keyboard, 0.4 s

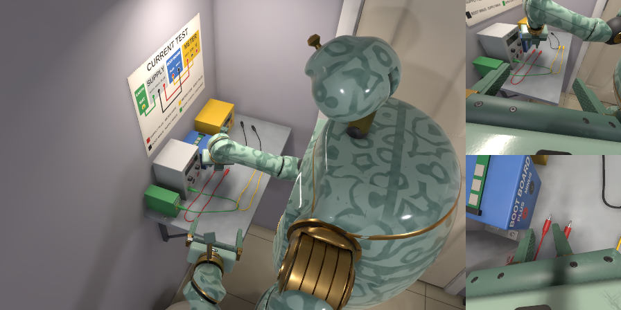R -64 944 861, -13 87 48, 99 9 10, 31. L -44 804 499, 9 32 94, 96 21 -17, 110. Base. Camera 993, 0 72 69, 100 0 0

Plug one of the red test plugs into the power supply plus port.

R> d3 f25 w6 i3 e2
